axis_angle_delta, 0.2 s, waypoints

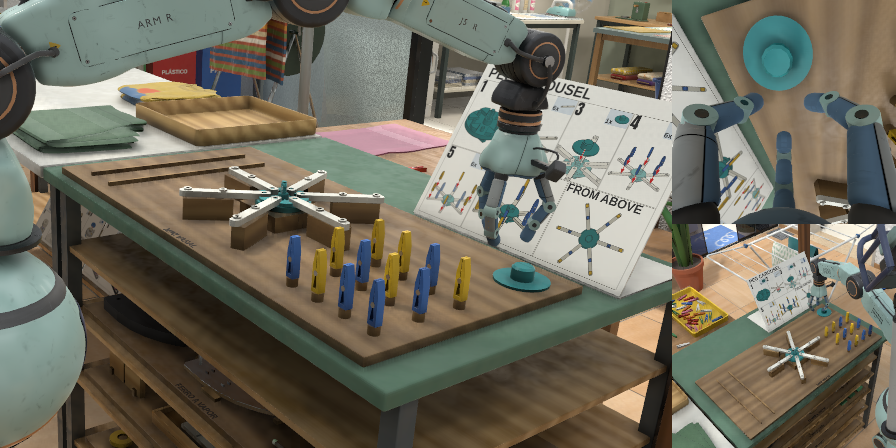R 650 -189 916, 1 0 -100, -73 69 -1, 48, tips 0 -32 147, 27 16 147, -28 16 147. Base. Camera -295 -907 1302, 62 71 -32, 77 -63 8

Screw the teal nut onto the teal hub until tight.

position: -0.2 -3.5 0.0; rotation: 0.00 0.00 -1.00 3.0; index: 0.0 0.0 0.0; middle: 0.0 0.0 0.0
